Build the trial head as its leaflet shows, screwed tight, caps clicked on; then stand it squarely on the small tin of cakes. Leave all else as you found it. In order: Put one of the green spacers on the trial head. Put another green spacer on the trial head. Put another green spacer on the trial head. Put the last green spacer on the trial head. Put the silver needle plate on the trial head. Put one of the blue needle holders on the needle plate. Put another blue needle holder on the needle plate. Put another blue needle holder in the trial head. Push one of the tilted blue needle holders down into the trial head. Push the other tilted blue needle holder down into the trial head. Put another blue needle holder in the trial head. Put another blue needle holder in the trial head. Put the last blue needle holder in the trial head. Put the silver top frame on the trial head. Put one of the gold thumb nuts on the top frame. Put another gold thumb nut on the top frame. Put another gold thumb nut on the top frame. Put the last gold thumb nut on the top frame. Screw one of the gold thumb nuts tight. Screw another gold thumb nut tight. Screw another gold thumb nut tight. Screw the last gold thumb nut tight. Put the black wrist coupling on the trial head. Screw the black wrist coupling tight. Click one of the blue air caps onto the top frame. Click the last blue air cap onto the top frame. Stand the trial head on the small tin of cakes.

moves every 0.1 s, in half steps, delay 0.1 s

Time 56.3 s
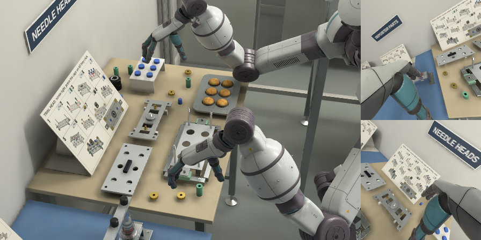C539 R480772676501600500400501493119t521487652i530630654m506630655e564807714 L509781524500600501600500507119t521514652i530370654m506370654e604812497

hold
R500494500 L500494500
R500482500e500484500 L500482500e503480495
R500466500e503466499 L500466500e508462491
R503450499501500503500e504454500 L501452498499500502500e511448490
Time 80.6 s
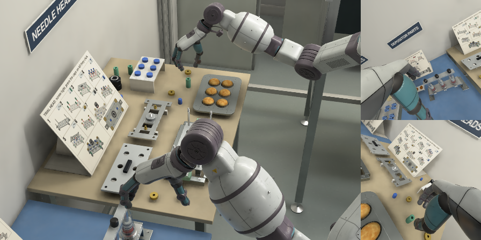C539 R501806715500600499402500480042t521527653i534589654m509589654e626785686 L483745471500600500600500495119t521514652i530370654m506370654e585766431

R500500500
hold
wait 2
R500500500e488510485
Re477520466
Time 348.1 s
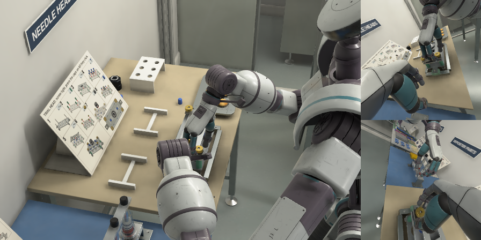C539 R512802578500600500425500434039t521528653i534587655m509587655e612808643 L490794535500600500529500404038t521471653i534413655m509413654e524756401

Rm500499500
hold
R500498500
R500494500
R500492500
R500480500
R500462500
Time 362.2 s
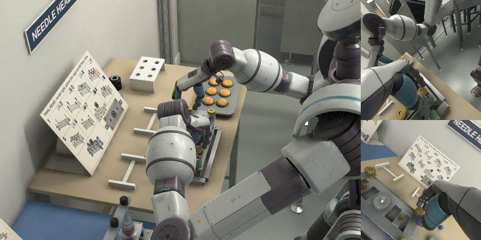C539 R503801636500600501400500500024t522536653i534581655m509580653e627799658 L511800580500600499458499409024t523465654i534420655m508422655e497763447

R497502501497412501500i499506500m500506501 L503500499502414501500t499507500i500492500m500492500
R499502502498414499500e468462539 L503502499501414503500t499504500i500495500m501494500
R499498502498418499500i500501500 L500500500501418503500
R498502499497426498500t500505500i500495500m500498500 L502502501501428503500t499494500i500504500m500504500
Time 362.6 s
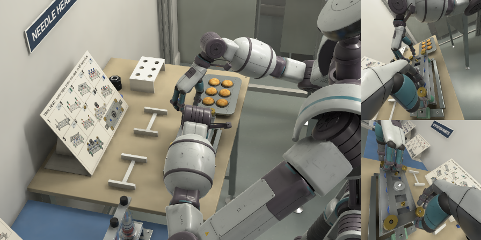C539 R503801637500600502420501440037t521530653i534588655m509587654e624789669 L511801580501600499521499402037t522471654i534413655m509414655e504771443

R498502499498446499500t500509500i500492500m500494500 L502502501501446503500t500490500i500507500m500508500
R498502499498470499500t500511500i500489500m500491500 L501502498501470503500t500488500i500510500m500511500
R500502500498498499500t500510500i500493500m500489500 L501502498499500502500t500499500i500511500m500507500
R500500500498526499500t500499499i500498499m500495500 L500500500499526502500t500500499i500506500m500506500
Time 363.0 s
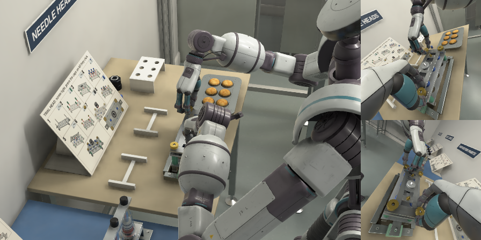C539 R503802637500600500450500413024t522536654i534580655m509582654e616785672 L511801580501600501557500418024t521465654i534419655m509421655e508780448

R500500500498552499500t500503499i499495499m500500499e539520487 L500502500499552502500t500495498i499501499m500502499
R500500500500570500500t501509497i499493498m500498498 L500502500500570500500t501487497i499502498m500503498
R503500499499582502500t502515497i499491498m500495498 L498500499500580500500t501482496i499505498m500505497
R502500501501586503500t503517496i499491498m499494498e542538465 L498500499499586497500t501481495i499507498m500506497
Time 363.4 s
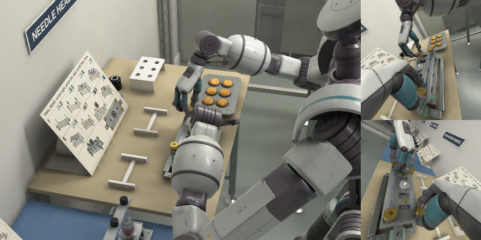C539 R502802636501600500424501435021t521537653i534578655m509578654e623788669 L511801580499600500527500404021t522465654i534422655m509424655e504773443

R502500501501586503500 L497500501499588497500
R500500500500588500500i498490497 L497500501499588497500t500484496i498508498m499508497
R500500500500586500500e487550439 L497500501499586497500
R500500500502580501500 L498500503499582497500
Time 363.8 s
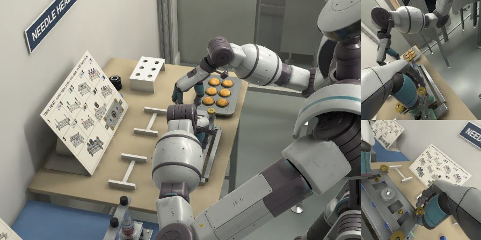C539 R503802636501600499400501494019t521539653i535578656m508578654e628797661 L511801579499600500463499407019t522462653i534422655m509423654e497763445

R500500500502568501500 L498500503499570497500
R500500500503550499500 L499500502499548497500
Rt502508498i499495499m500497499 L499498502498524499500t500491498i499505499m500504499
R499498502503496499500t500501500i500499500m500499500 L499498502498498499500t500499500i500501500m500501500
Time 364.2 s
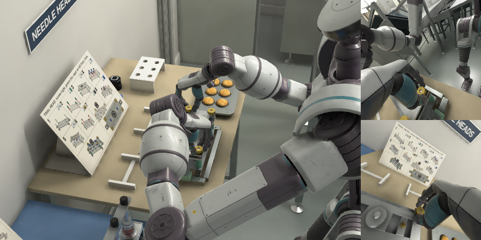C539 R503802636499600499410500543019t521539653i535578655m508577654e623806649 L511801579500600501423500436019t522462654i534422655m508423654e493760455

R501496503503470499500t500499500i500501500m500501500 L501498503498470499500t500501500i500500499m500500499
R501496503503444499500 L502498501500444500500t500501500i500499500m500499500
R499498502500426500500t499500500i500501500m500502500 L501498498502428501500m500499500
R500498500500416500500i500501500m500502500e524450563 L501498498502418501500t500501500i500499500m500498500
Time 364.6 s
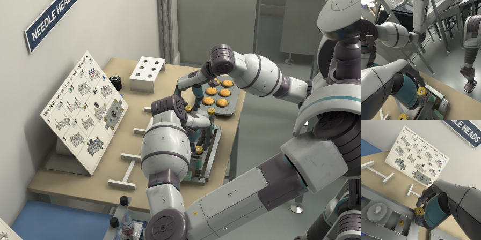C539 R503801636500600501403500525023t521536654i535580656m508578654e625802654 L511801580500600499437500422023t522464654i534421655m508422654e494761451

R500498500500412500500t500496499i500504499m500505500 L503500499502414501500t500504500i500496500m500495500
R499498502497412501500t500493499i499508499m500508500e492452552 L503500499502414501500t500508499i499492499m500492500
R498500503496412500500t501493499m500508500 L503500499502414501500i500493500m500493500
R497502501497414501500i499504500m501505500e462466530 L502502501502416501500t500503500i500497500
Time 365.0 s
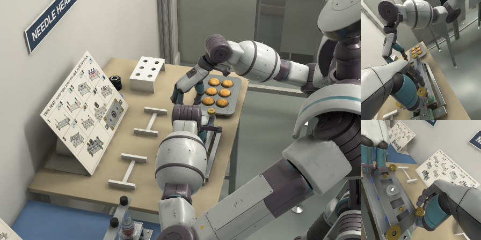C539 R503801636500600502405501470027t521534653i535582655m508582654e627791667 L511801580500600499487499401029t521467654i534417655m508419655e499764442

R497500501498418499500t501501500i499499500m501500500 L500500500501420503500t500498500m501501500
R498502499498434499500t500506500i499494499m501495500 L503502499501436503500t500493500i500505500m501505500
R498502499498454499500t500509500i500491499m500492500 L502504501501456503500t500490500i500508500m500508500
R501502498498482499500t500511500i500489500m500490500 L500502500498482503500t500489500i500510500m500510500
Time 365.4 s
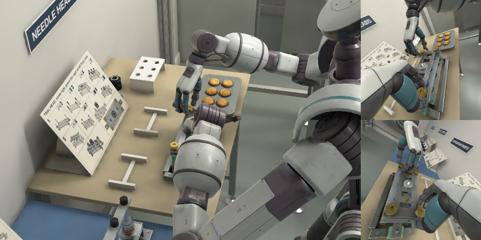C539 R503802637499600501443500418034t522531653i534585655m509586654e619785672 L511801580501600501550500413034t521469653i534414655m509415655e505775446

R500498500498510499500t500509500i500490500m500490500 L501502498498508503500t500499500m500506500
R500500500498536499500t500500499i500502500m500501500 L500500500499536502500t500502500i500507500m500506500
R500502500498560499500t501505497i499501498m499500498e544520488 L500502500498562499500t500494498i500503499m500502499
R502500501499576502500t502511496i499499498m499498497 L500502500498578499500t500487497i499504498m500504498
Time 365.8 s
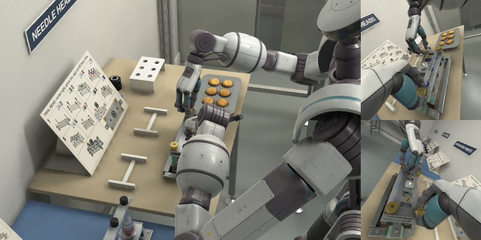C539 R503802636500600500440500420021t521536654i534578655m509578655e619785672 L511801580500600500547500412023t522466654i534423655m509423655e505775446

R500498500501584503500i499496498e546534473 L501502498501584498500t501482496i499505498m500505497
R501498498501586503500t502511498i499494499m500496499 L499500497501586498500t501482496i499506498m499506498
R501498498499588502500t502510498 L498500499499588497500t501484496i499507498
R500498500499588502500e498550444 L499500502499588497500m500507497e473474538
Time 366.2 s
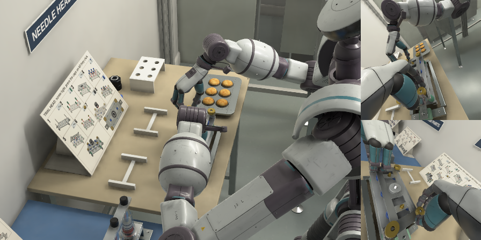C539 R503802636501600500405500468020t521538652i534580654m509578653e628792667 L511801579499600500489499401019t522463653i534423655m509423655e498763442

R500498500502584501500t502511497i499493498m500495499 L499500502499584497500
R500498500502578501500 L499500502499578497500
R500498500502562501500i499492498 L499500502498560496500
R500498500503542499500 L500500500497540498500
